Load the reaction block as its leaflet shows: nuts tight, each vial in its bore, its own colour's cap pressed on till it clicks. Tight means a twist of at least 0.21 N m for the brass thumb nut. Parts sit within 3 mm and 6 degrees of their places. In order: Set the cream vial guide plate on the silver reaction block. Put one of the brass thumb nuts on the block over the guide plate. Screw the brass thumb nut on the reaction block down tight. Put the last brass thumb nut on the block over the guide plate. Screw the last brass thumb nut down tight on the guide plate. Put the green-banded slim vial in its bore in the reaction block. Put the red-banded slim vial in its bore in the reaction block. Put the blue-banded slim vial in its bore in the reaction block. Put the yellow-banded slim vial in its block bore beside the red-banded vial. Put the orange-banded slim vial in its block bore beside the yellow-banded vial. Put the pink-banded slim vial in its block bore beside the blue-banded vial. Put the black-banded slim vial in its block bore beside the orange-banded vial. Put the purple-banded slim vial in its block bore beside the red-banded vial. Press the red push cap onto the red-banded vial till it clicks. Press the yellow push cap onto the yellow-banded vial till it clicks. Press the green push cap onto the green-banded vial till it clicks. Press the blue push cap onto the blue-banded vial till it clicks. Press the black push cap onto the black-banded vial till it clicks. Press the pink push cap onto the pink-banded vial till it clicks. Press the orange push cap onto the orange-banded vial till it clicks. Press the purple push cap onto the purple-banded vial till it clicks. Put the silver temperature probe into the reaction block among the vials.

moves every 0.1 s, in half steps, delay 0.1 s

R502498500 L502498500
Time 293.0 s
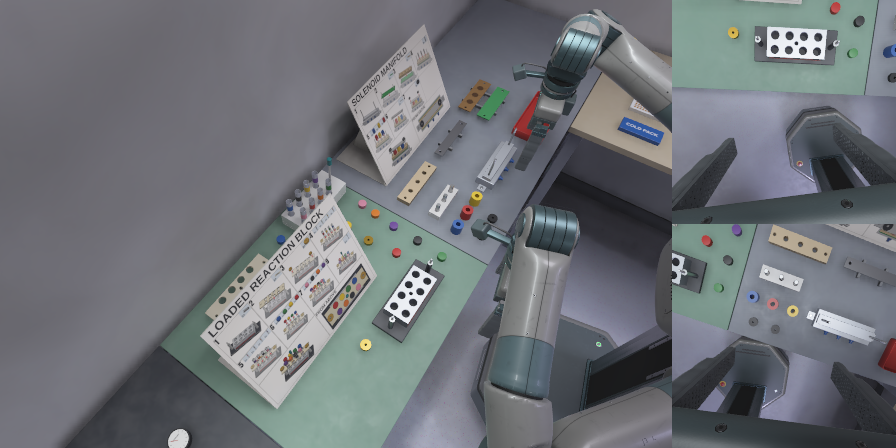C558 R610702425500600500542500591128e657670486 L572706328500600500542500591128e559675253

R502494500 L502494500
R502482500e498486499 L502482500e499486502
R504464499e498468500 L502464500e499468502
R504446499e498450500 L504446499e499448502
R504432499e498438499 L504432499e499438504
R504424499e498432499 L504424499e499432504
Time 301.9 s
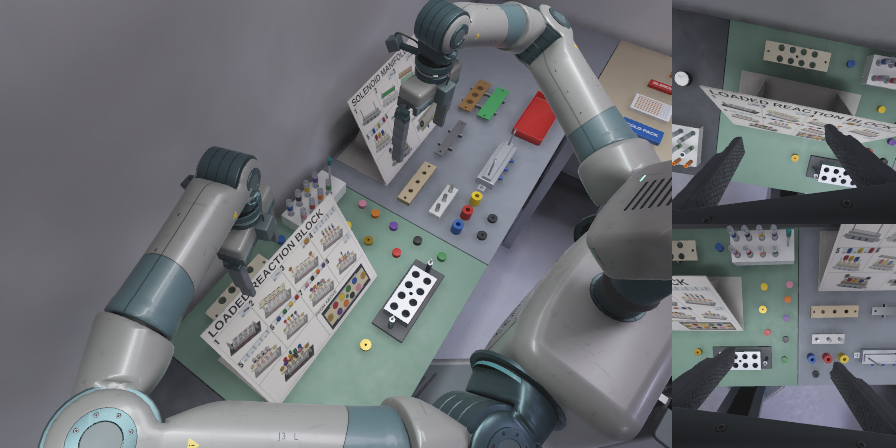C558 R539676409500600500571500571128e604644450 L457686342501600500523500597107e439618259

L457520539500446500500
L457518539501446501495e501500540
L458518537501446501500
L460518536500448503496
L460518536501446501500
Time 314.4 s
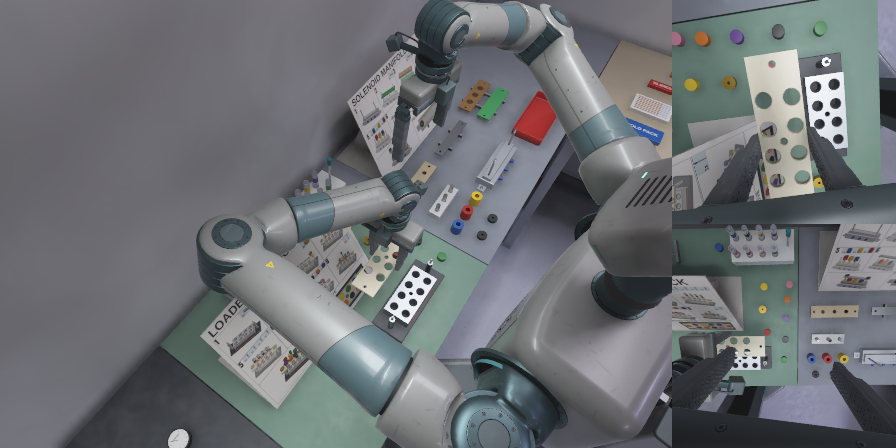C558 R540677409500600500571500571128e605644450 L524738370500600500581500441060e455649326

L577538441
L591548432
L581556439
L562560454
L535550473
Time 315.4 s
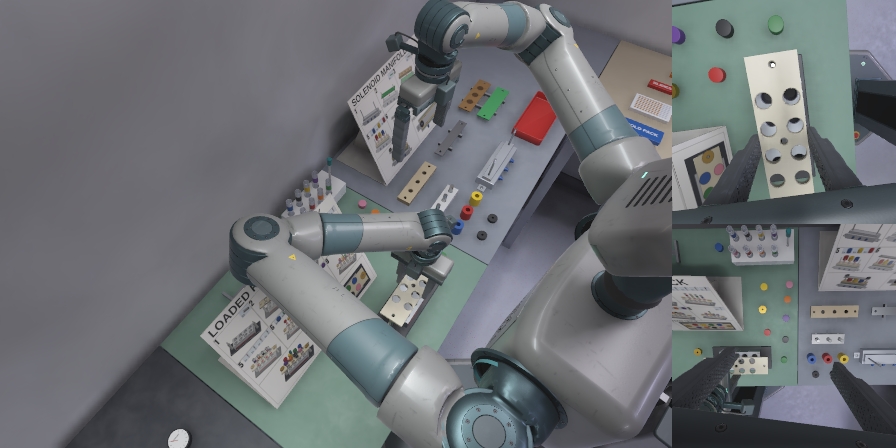C558 R540677409500600500571500571128e604644450 L541754357500600500581500441060e463664335

L500522497e504512501
L500520497
hold
hold
L500502497
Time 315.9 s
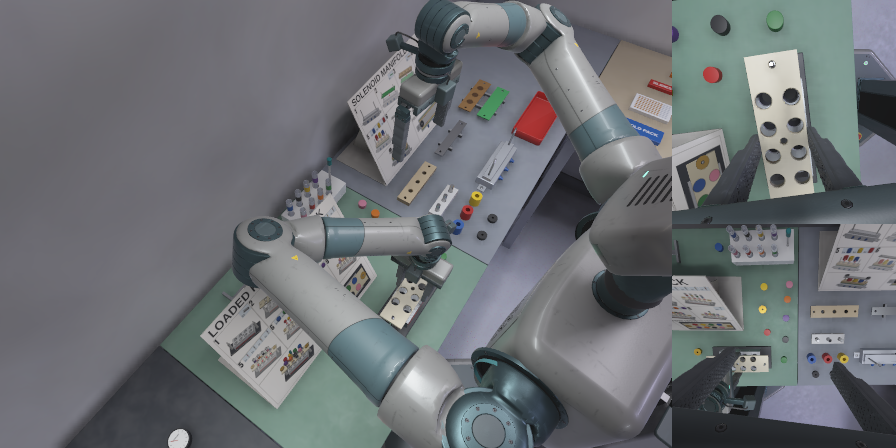C558 R540677409500600500571500571128e605644450 L541758357499600500581501441060e464666336

hold
hold
hold
R520504505500516500500e530490504 L500498497500500500514
R538510515500530500500e562480508 L500492497
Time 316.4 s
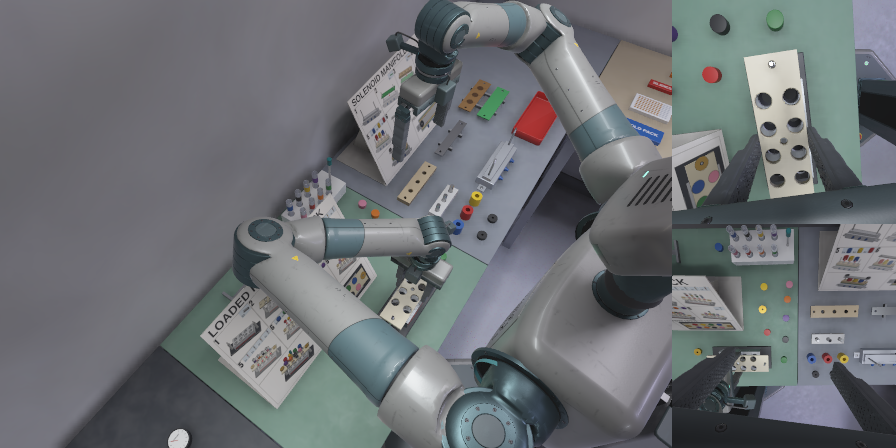C558 R540677409500600500572500570128e605644450 L541758357500600500581501441061e464666336

R557514525500544500500e589472509 L503466503500494500500
R565518527500548500500e598470506 L507436510500488500500
R567518529500550500500e600472503 L512422522500474500500
R565518527500550500500e599472499 L517426534500462500496
R564518529500552500500e595486497 L520444542500454500500
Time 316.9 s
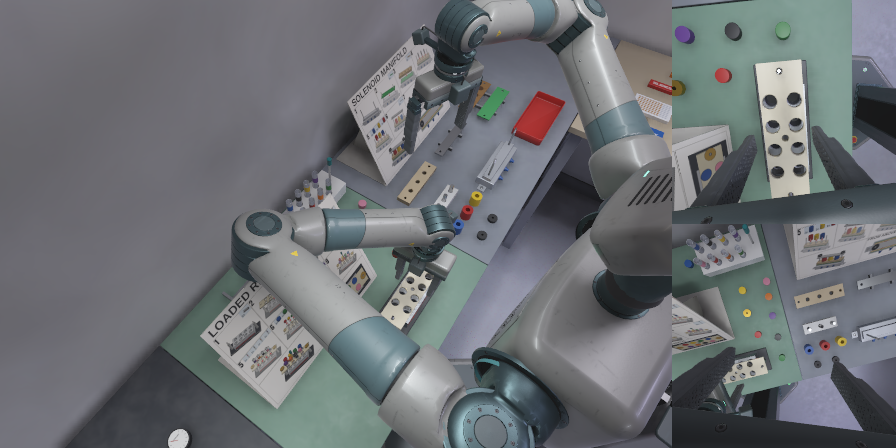C558 R552680415500600500590500545128e624638451 L543748361500600500587501450070e465659337

R564518529500552500500e588498496 L522464546500448500500
R564520529500552500500e583508495 L522478546500448500500
R564518529500550500500 L522488549500446500497
R565518527500550500500 L519494546500446500500
R565518527500550500500 L515498545501446499500
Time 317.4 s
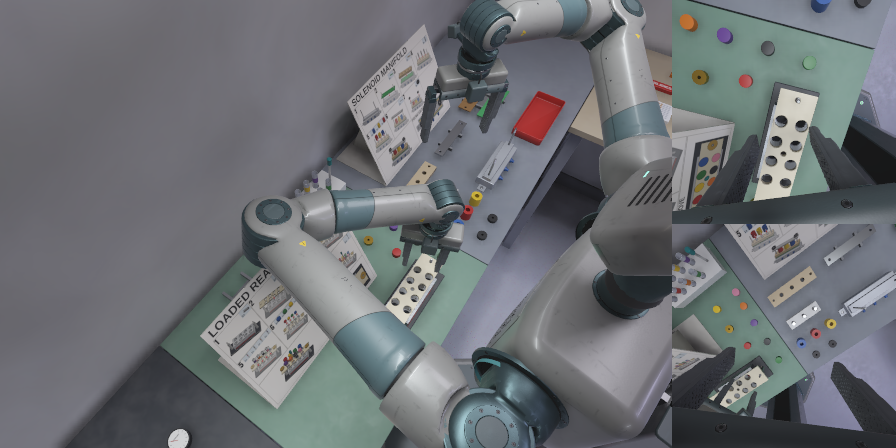C558 R564684421500600500599500511128e641638450 L547743370499600500599501483067e470658342

R565518527500550500500 L511498544501446499500
R564518526500550500500 L505498541501448499496
R564518529500552500500 L501498540500448500500
R564518529501552499500 L496498538500448500500
R564520529501552499500 L493498535500446500500
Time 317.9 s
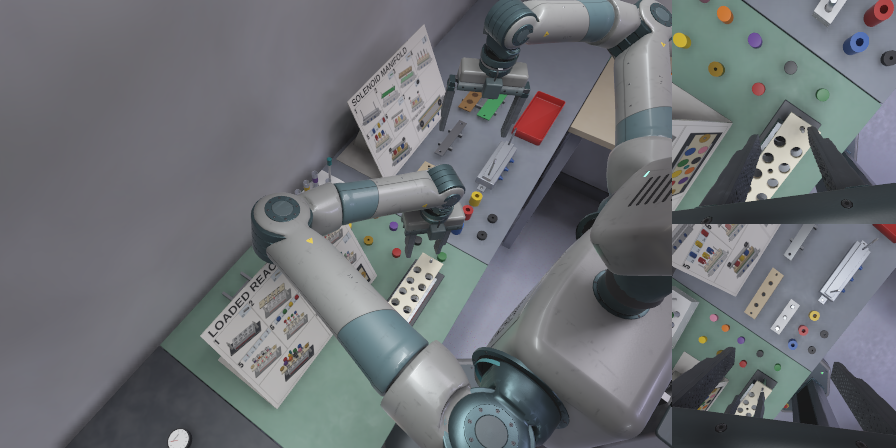C558 R577688427499600500597501477128e656642447 L548743379500600499598500519063e472660344

R565518527501550499500 L488498536501446501497
R564518529500550500500 L484498534501446501500
R564518529500550500500 L481498531503446500500
R565518527500550500500 L476498530501446499500
R565518527500550500500 L472500529501448499496
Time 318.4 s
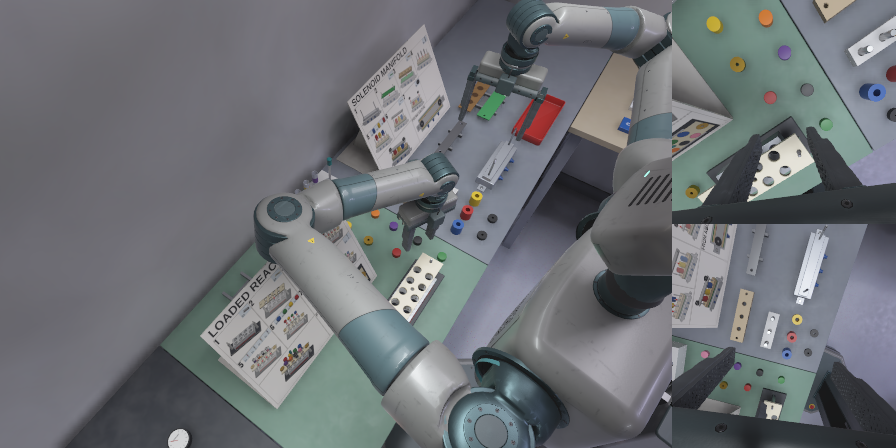C558 R589692433499600500584500446128e671646442 L545743386500600500585500553060e473661344

R565518527501550499500 L469500529500448500500
R561518526501548499500 L468498527500448500500
R546512519501536499500 L464498526501446501500
L459498525501446501497
L456498522501446501507
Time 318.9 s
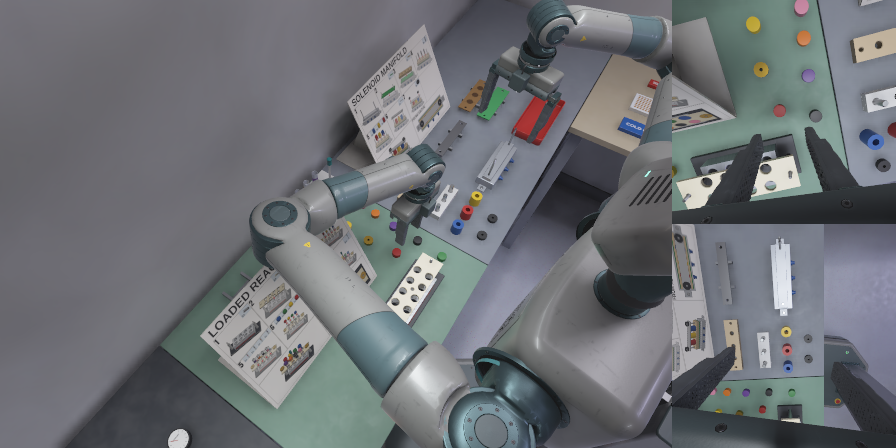C558 R600696438500600500566500425128e682649436 L539743392500600500561500579053e471662342

L454498522500446500500
L452500521500446500500
R500498497500500500500 L451500519500446500497
L449504521500448500500
L449508521503448500497
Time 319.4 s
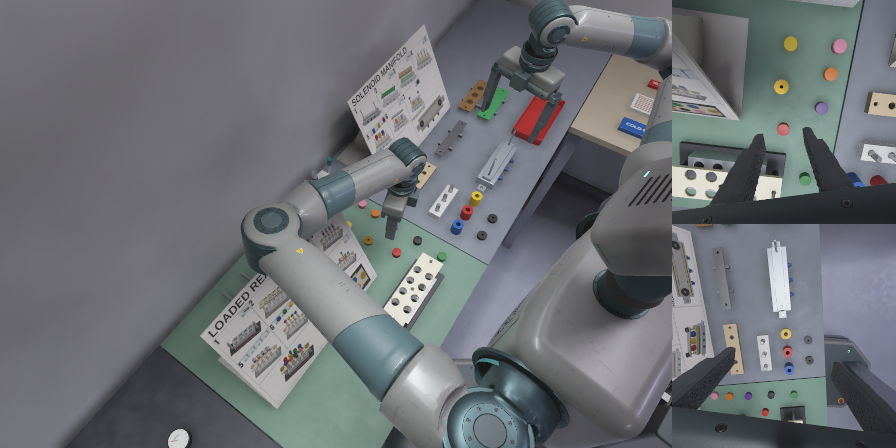C558 R600696439500600500565500424128e682650436 L529744396500600499529501596050e467663339

L448518519503448500500
L448528519501446501500
L448554519500448500500
L455576518500452500500e501548493
L466592512500466500500e506554494
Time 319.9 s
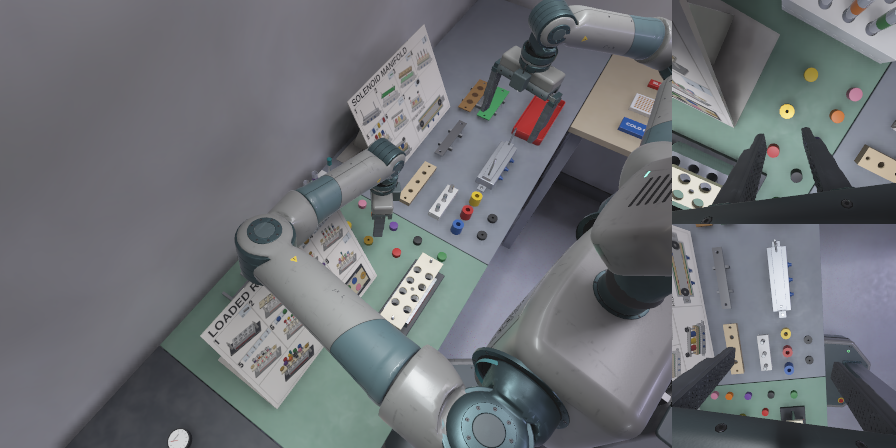C558 R600696439500600500565500424128e682650436 L519751401500600500494500600048e465668337

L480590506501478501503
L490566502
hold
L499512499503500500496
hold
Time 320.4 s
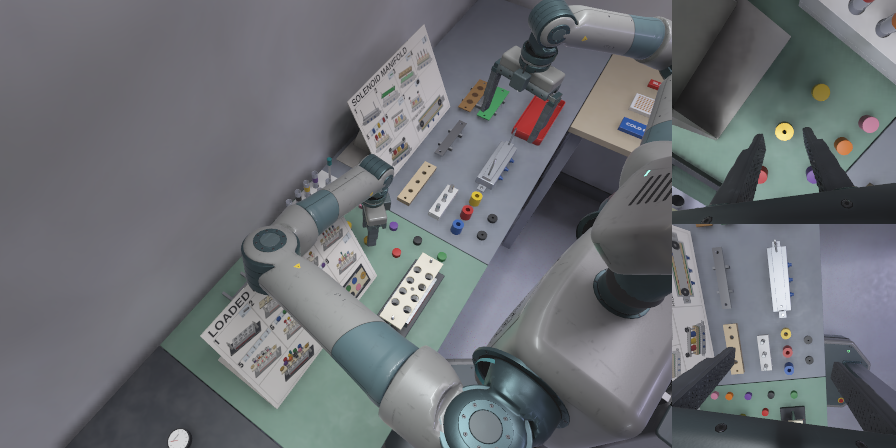C558 R600696439500600500565500424128e682649436 L517763402500600500485500599049e466675336

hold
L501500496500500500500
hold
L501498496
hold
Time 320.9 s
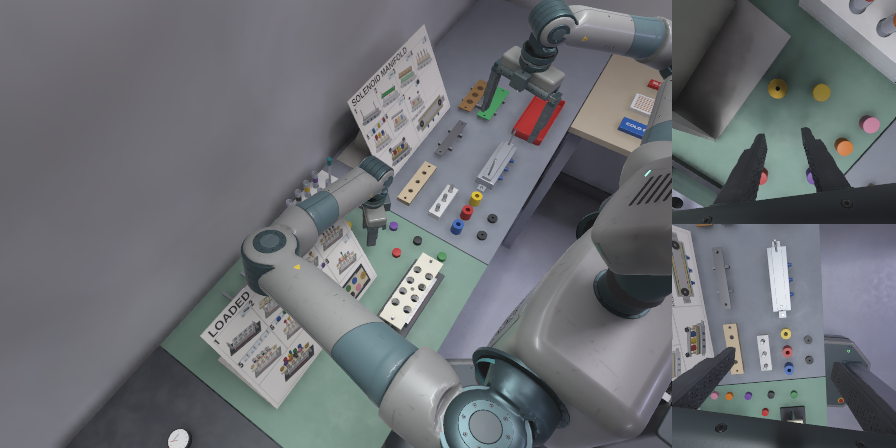C558 R600696439500600500565500424128e682649436 L517763402500600500485500599047e466675336

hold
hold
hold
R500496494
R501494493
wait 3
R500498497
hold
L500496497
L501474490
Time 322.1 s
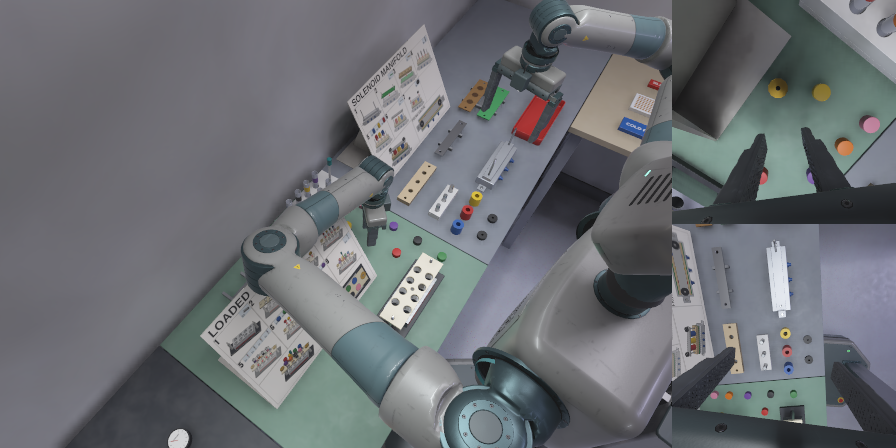C558 R600696438500600500565500424128e682649436 L517763402500600500485500599047e466675336

L505446480500498500500
L513428452500496500500
L523428422500492500500
L531446391500490500500
L535468372500488500500
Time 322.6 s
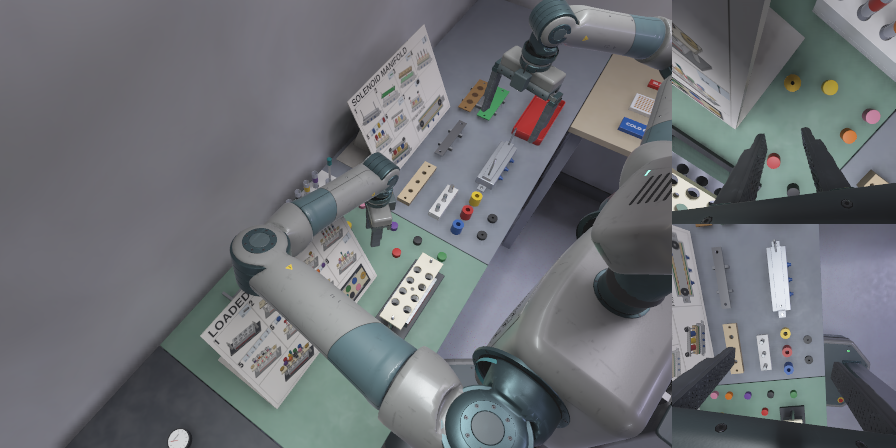C558 R600696438500600500565500424128e682649436 L520753392500600501482499598047e461669332

L530486362499486499500
L525494357499486499500
L513498354497486500500
L501500353497486500500
L486500353497486500500e451508424
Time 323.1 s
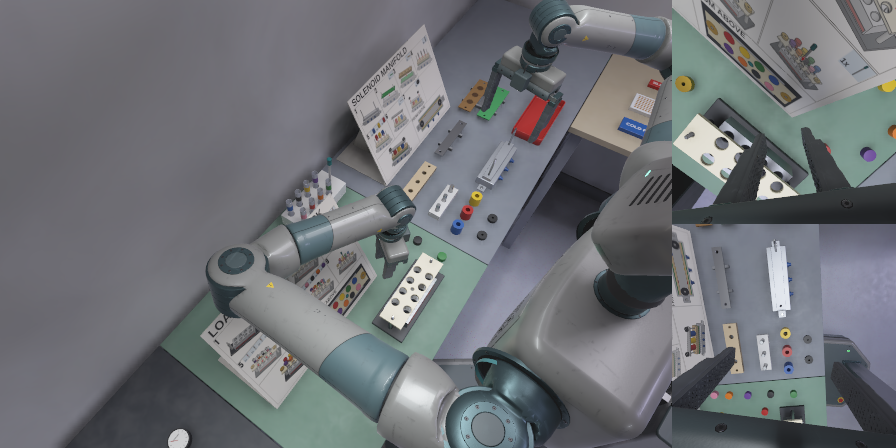C558 R600696438500600500565500424128e682649436 L524751366500600501473499596047e453669321

L474500355499486499500e445502410
L460502358499486499500
L451504361499486499500
L447522371497486500500
L449542381497488500500
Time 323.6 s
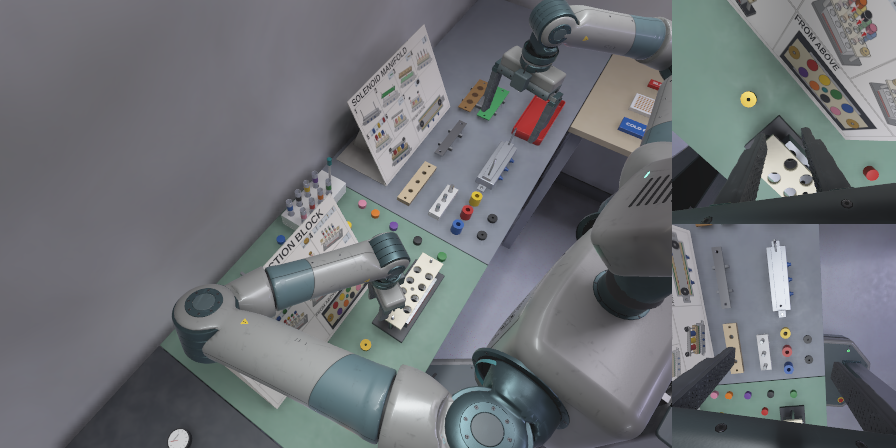C558 R600696438500600500565500424128e682650436 L517752339500600501464499593047e442671301

L459562410499490501500
L474572438
L487558468
hold
L498514493
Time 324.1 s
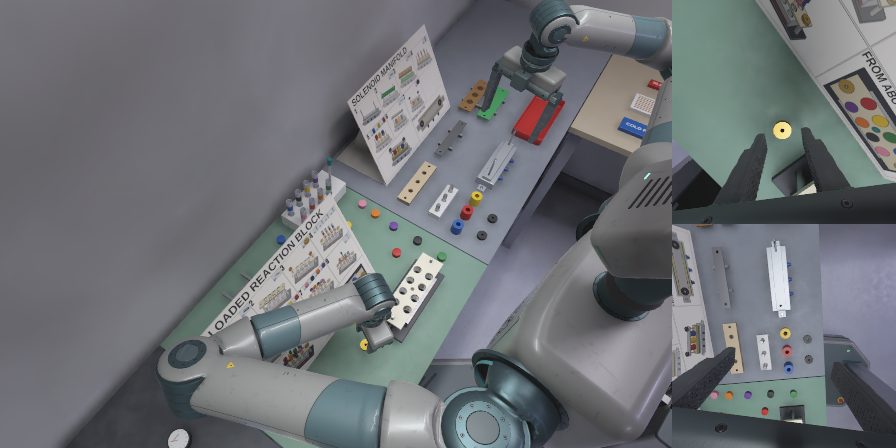C558 R600696438500600500565500424128e682650436 L511763327500600500460500592047e439679287

hold
hold
hold
L501518496e500508497
L501536496e504518499
L501550496
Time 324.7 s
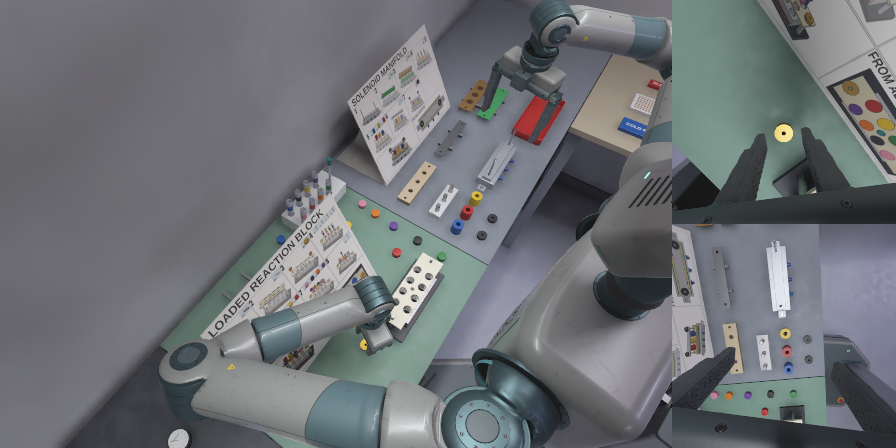C558 R600696438500600500565500424128e682649436 L511765327500600500460500592047e439681287

L500550497
L500536497
hold
hold
hold
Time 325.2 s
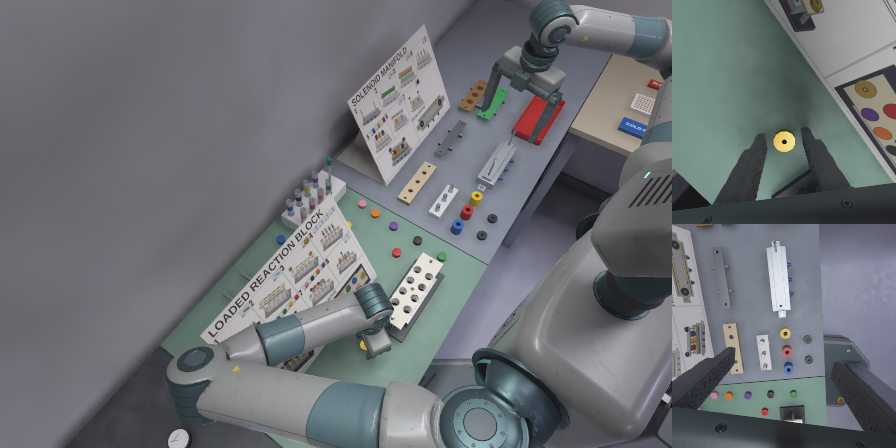C558 R600696438500600500565500424128e682649436 L511772327500600500460500592047e440685286

hold
L500498497501500499460
L500498497501500499460
L500498497500500500460
L500498497500500500490
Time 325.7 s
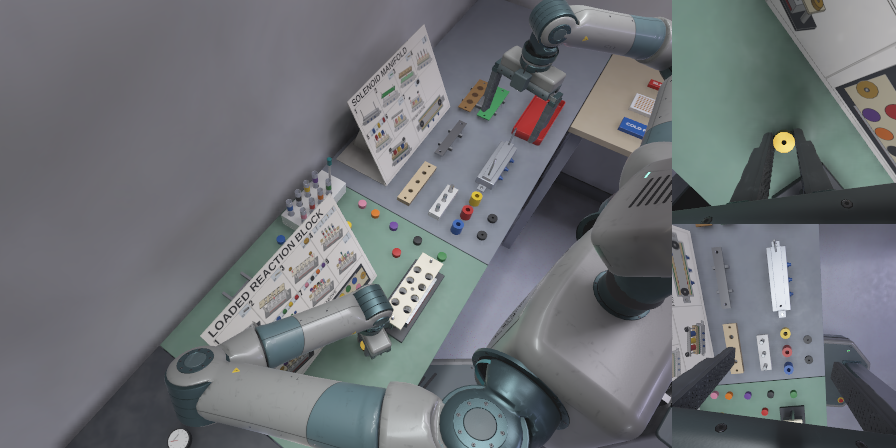C558 R600696438500600500565500424128e682650436 L511772327500600500460500592027e440685285

L501494499500500500490
L500468500500500500490
L500438506500498500500
L496412530500492500500
L501402557500484500500e498430551
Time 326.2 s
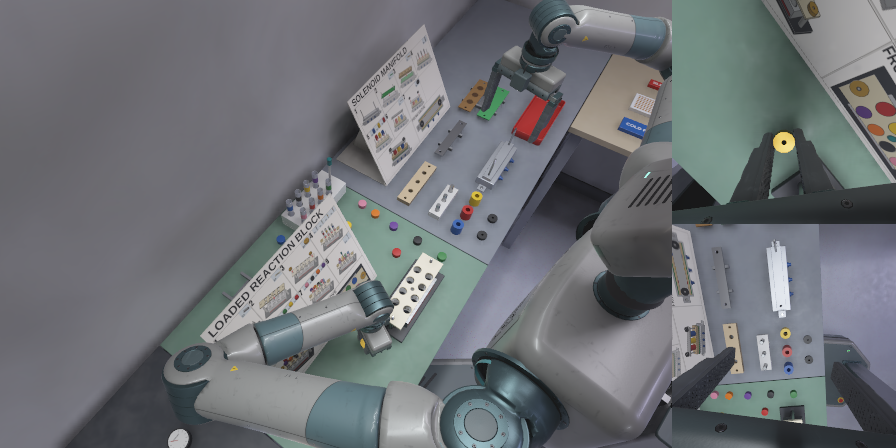C558 R600696438500600500565500424128e682649436 L511765328500600500459500591027e439681287

L525400566500474500500e513434582
L553406560500464500500
L577420530500464500500
L582436502500468500500
L562458488
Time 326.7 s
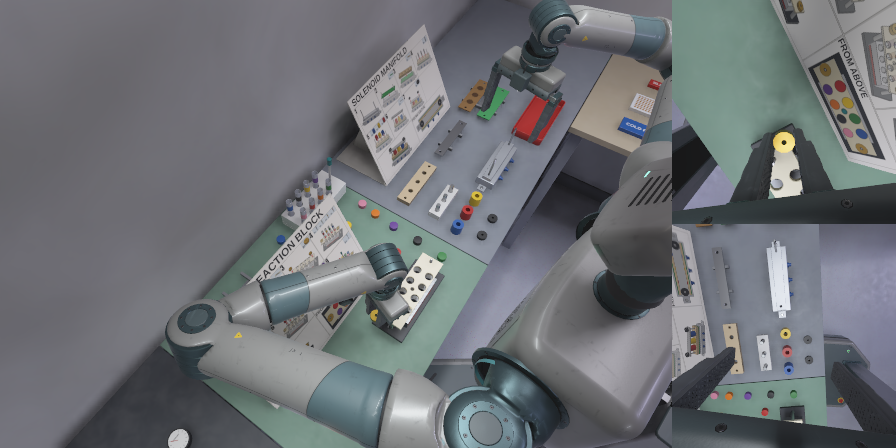C558 R600696439500600500565500424128e682649436 L520748338500600500441500581027e443672304

hold
hold
hold
hold
hold
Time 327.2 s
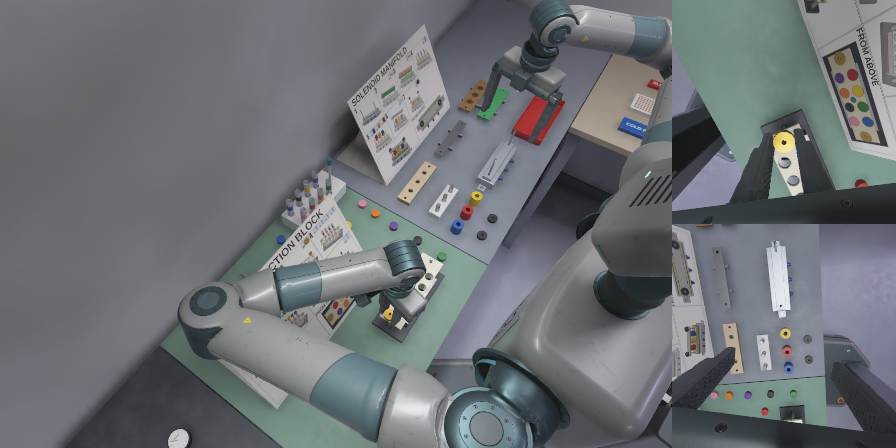C558 R600696438500600500565500424128e682649436 L525746337500600500438500578027e445672308

hold
hold
L511510503
L520520508
L520524508
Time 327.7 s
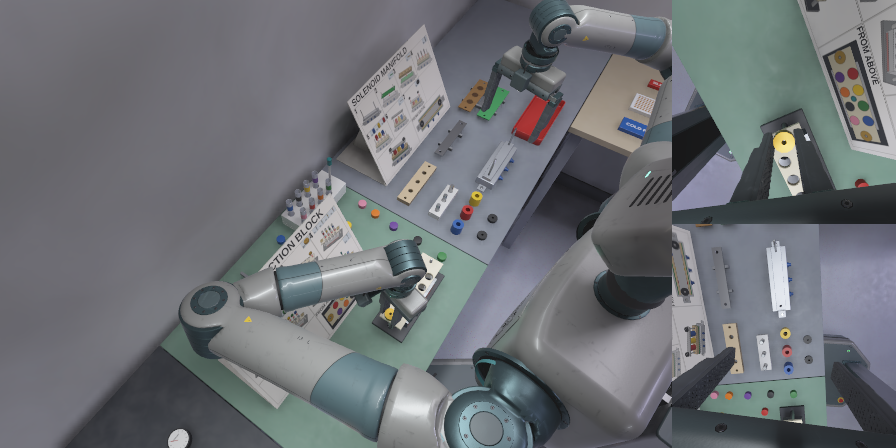C558 R600696438500600500565500424128e682649436 L526747337500600500438500578027e446674309

L513522507
L506520503
L501520499
L500522497
L500520497
